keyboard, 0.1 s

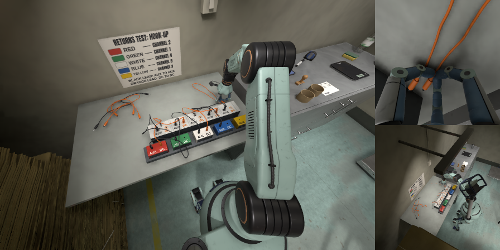R 232 643 607, 0 100 1, 79 -1 62, 2, tips 0 -15 133, 5 2 134, -6 3 134. Base. Camera 1503, 0 85 53, 100 0 0

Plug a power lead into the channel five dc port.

> x1 thumb 0 6 -4 index -7 -4 -7 middle 7 -4 -7
